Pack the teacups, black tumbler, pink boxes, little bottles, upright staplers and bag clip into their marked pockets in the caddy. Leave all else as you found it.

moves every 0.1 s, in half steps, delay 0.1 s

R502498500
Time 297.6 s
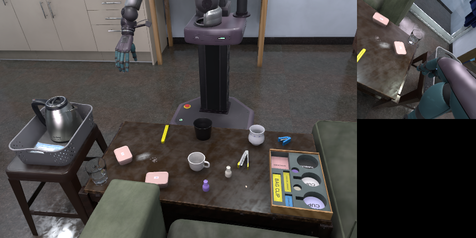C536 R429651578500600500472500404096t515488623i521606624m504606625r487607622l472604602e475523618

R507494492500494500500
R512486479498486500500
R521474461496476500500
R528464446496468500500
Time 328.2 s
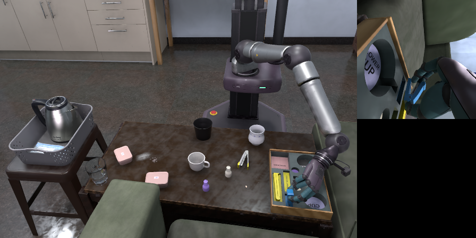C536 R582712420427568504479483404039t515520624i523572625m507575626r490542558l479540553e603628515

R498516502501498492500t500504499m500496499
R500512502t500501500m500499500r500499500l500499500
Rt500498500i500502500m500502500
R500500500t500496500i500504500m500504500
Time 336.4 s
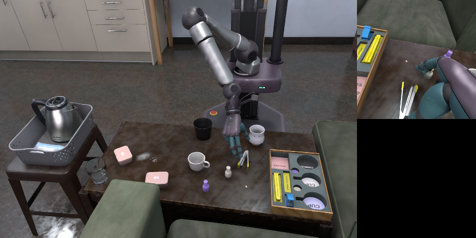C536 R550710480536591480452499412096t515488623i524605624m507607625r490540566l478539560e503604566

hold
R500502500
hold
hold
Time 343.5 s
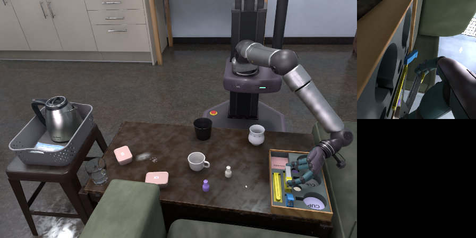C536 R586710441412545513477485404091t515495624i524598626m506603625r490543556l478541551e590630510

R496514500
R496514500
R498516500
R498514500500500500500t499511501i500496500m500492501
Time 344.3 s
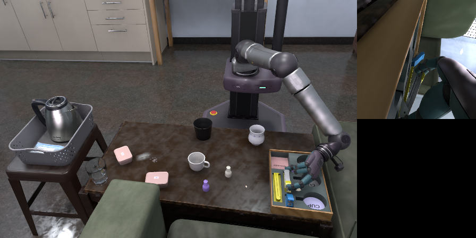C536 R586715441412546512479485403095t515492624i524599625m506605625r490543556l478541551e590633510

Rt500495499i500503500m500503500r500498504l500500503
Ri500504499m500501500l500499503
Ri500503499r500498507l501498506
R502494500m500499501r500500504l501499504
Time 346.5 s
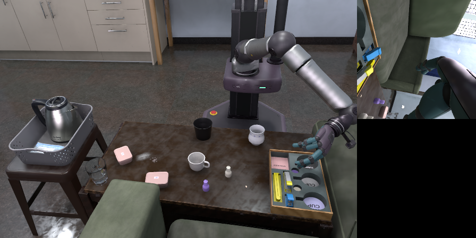C536 R588684439412547511479484404096t515488623i524605624m506606626r490541566l479539560e587614516

R456484447475490486500
R447478436469488484500
R435474425465486479500
R426468420462482475500
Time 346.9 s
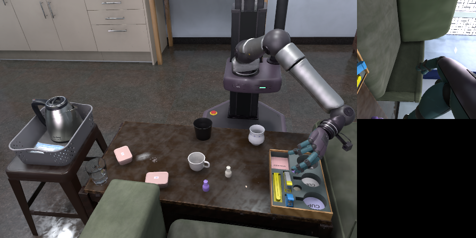C536 R581682429416555498483471406096t515487623i524605624m506606626r490541566l479539560e582612516

R416464418460478473500e441470514
R408458421460476469500e438466520
R401458427464474467500e434464523
R396458436469472464500e430464527
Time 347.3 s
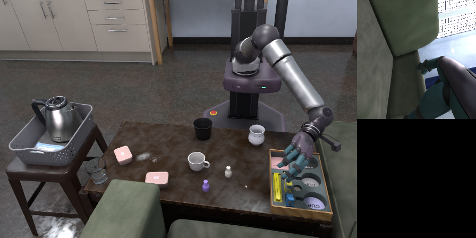C536 R564675411430566471488450414096t515487623i524605624m506606626r490541566l479539560e569606519

R391462452473472462500e427462533
R386470472481472458500e427462539
R380478493489474457500e428460545
R375488513499476456500e428464547
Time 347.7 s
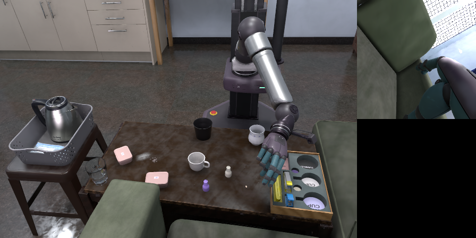C536 R546670404454575453489442419096t515487623i524605624m506606626r490541566l479539560e557599525

R371498531507480456500e430470547
R367510540517482461500e429482543
R360518546522484468500e425496535
R354522545528484476500
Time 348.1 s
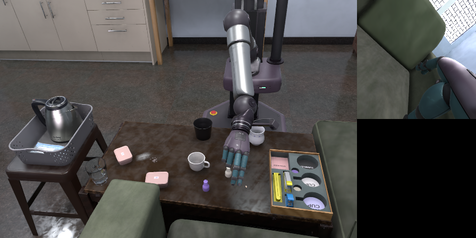C536 R524672410478587455486452414096t515487623i524605624m506606626r490541566l479539560e544595533

R350524551529484484500
R347524557529482490500
R348526571529484492500
R354524581529486492500e420536528
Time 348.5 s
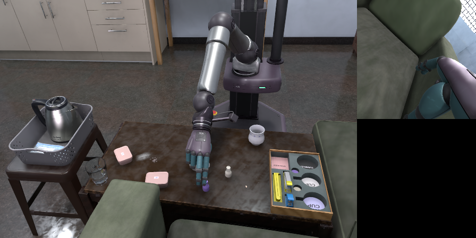C536 R500676418489594468491467406096t515487623i524605624m506606626r490541566l479539560e534598536

R361522592529490492500e426534531
R371520597527492492500e432534531
R384518598525494492500e442530530
R401516595525496492500e452528529
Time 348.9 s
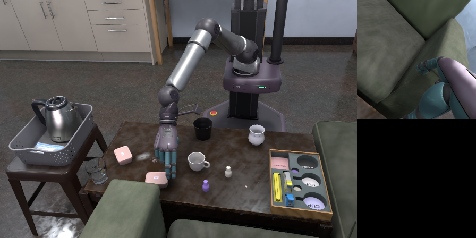C536 R476681434495599484495484401096t515487623i524605624m506606626r490541566l479539560e520604541

R415512588521498493500
R432510577518498495500
R449506564514500497500
R465504546510500497500
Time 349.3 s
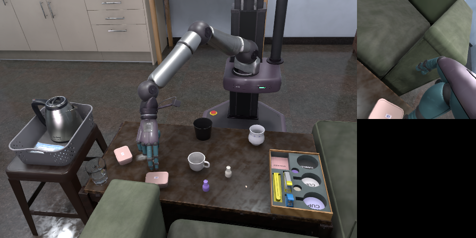C536 R461684451499600497497497400096t515487623i524605624m506606626r490541566l479539560e511608547

R480500527
R491500513
hold
hold
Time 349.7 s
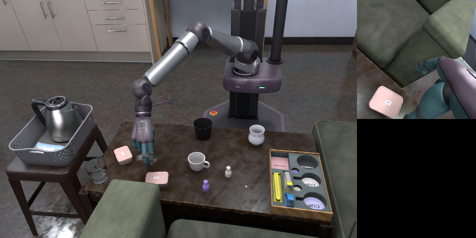C536 R458684455500600500496500400096t515487623i524605624m506606626r490541566l479539560e510609548

hold
hold
hold
R504498500
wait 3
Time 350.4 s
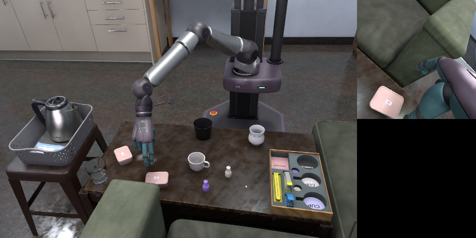C536 R458684455500600500496500400096t515487623i524605624m506606626r490541566l479539560e510609548

R502492500
R502494500t500505501i500493501m500494499
R502524502t500511502i500492501m500489500
R502566502i500493501m500490500
R502600502502500500500t501505500i500496500
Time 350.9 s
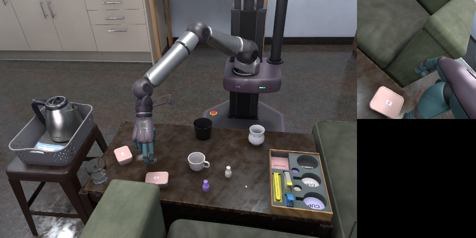C536 R458688455500600500497500400086t515497625i524598625m506597625r490541566l479539560e510610548

R502612502t500499500i500499500m500500499
R502598502t500503501i500497500m500498500r500500499l500500499
R502574502t500499500i500501500m500499500
R500540500t500505500i500498500m500497500
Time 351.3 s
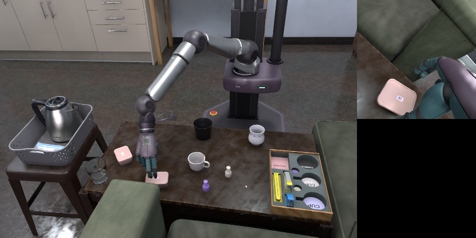C536 R459706455500600501497501400081t515499625i524595626m506595625r490541566l479539559e506618546

R500518500t500509500i500496500m500496500r500500497l500501498
R500502500t500513501i500494501m500494500l501500497
Rt500497499i500501500m500502500r500500501l500500501
Rl500500502
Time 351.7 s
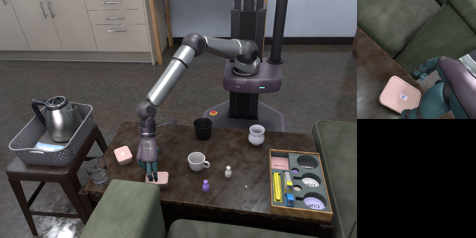C536 R458708455500600501497501400068t515508626i524591626m506590625r490541563l479539557e506619545

R502502502t500491499i500504499m500505500l500500502
R502524502l500500501
R502548502t500505500i500495500m500494500
R502560502498498500500t500502500i500499500m500499500
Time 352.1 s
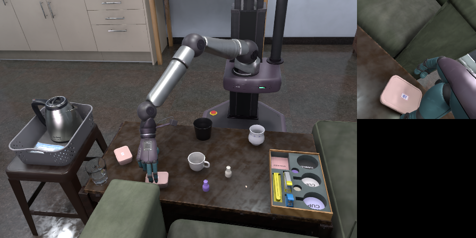C536 R459710455500600501497501400081t515499624i524595625m506595625r490541566l479539559e505620545

R500554502t500508501i500496501m500496500r500500499l500500499
R500534502t500504500i500495500m500495500r499500500l501500500
Ri500496500m500495500
Ri500497499m500495500l500500501
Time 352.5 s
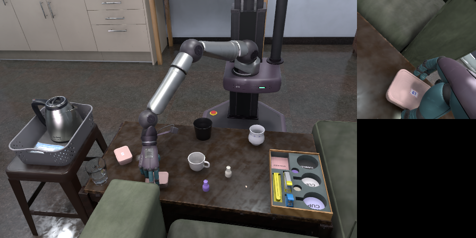C536 R459719455500600500498500400068t515506625i524589626m506589625r490540566l479539559e503626545

Rt500503500i500496500m500496500
Rt500504500
Rt500506500i500498500r500500499l500500499
Rt500513499i500496500m500495499r500500497l501500497
R502494500t501518499i499493500m500492499
R502472500r500500497l501501497
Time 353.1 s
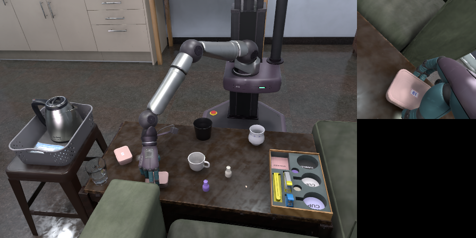C536 R459719455500600500497500400063t515508624i524586625m506586625r490540564l479539558e503626545

R502444500t501518499i499489500m500489499r500500497l501501497
R502412502t501517499
R510394503500496500500i500490500r500500497l500500498
R534394505500486500500i500492499m500491498r500501497l500500498
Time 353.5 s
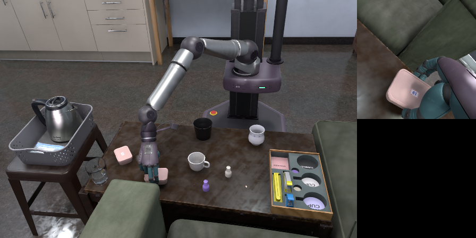C536 R459709455500600500497500400062t515508625i523585626m506585626r490540561l479540555e505618546

R564408509502476500500
R593430511502466500500t501517499r500501497l500501498
R613448512500462500500m500492499l500501498
R627466513500460500500t501516499i499493500r500501498
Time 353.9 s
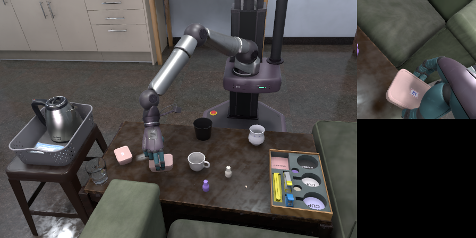C536 R470694456500600500512500401062t515508625i524585625m507585625r490541558l478541552e510606551

R633476516500458500500l500501499
R635486516500458500500t500515499r500501499
R633492516500458500500r500501499
R633498516500460498500
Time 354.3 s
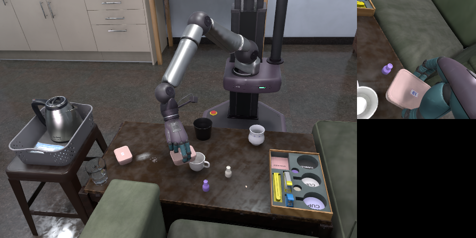C536 R493690459499600500537500407062t515508625i523585625m507585625r490542556l478542551e514598555

R633502514500458498500
R633506516500458498500
R633508516500458500500
R633510516502460500500
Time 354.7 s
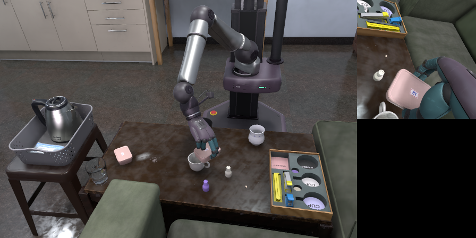C536 R517691461500600500559500419062t515508625i523585625m507585625r490543556l478542551e517595555

R633512514502460500500
R633516516500460500500
R633518516500458500500
R631520516500458500500
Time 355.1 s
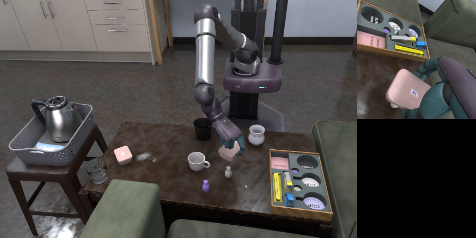C536 R540694464499600500577501436062t515508625i523585625m507585625r490543556l478542551e521594552

R631524516500458498500
R631526516500460498500
R629528516500460500500
R627532515500460500500
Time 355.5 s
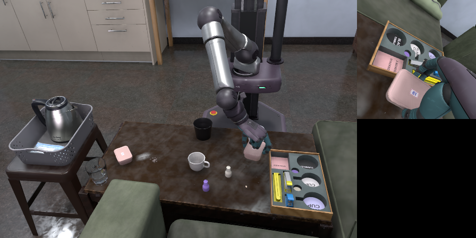C536 R560698466500600500589500455062t515508625i523585625m507585625r490543556l478542551e524595547

R621536513500462500500
R597538511500472498500
R568534509500484500500
R536522505
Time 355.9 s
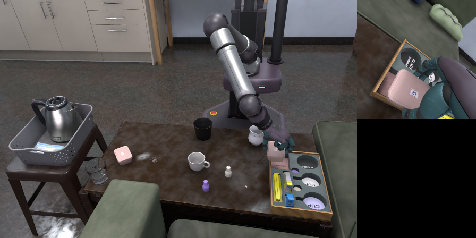C536 R582704468499600500597501476062t515508625i523585625m507585625r490543556l478542551e529600538

hold
hold
hold
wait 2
R498498502
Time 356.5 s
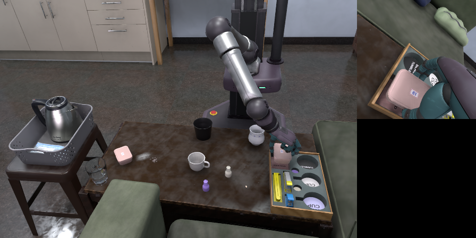C536 R586707469499600500598501479062t515508625i523585625m507585625r490543556l478542551e530601535

hold
R498500502
hold
hold
R498508500498500500500
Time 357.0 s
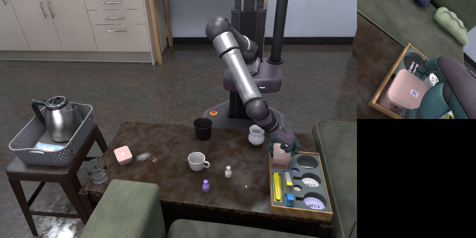C536 R586707469499600500598501479062t515508625i523585625m507585625r490543556l478542551e530601535

R498520498496500500500
R498534498
R498540498
R500536500t502515499i500493500m499492499
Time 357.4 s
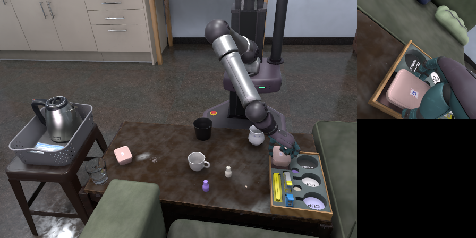C536 R586712468499600499598500479062t515508625i523585625m507585625r490543556l478542551e529605533

R500526500t501511499i500495500m499494499
R500514502t500504500i500498500m500498500
R500506500t499499500i500501500m501501500
Rt499497500i500503500m501503500
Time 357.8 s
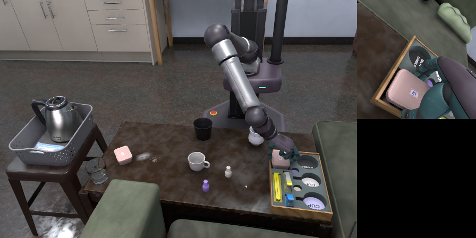C536 R586716468499600499598500479064t515506624i524586625m506586625r490543556l478542551e528607532

Rt500495500i500505500m500505500
Rt500493500i500507500m500507500r500500503l501498502
R498500502t500493500i500505500r500499504l500499503
Ri500502500m500503500r500498507l501498506
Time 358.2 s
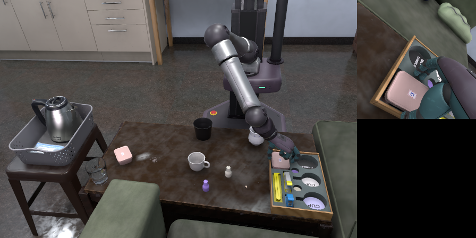C536 R586716468499600499598501479078t515500625i524593625m507593625r490542558l478540553e528607532

Rt500499500r500499504
Rt500502500r500500504l500500502
R500488500r500500502l500500502
R496470500500502500500t500502500r500500502
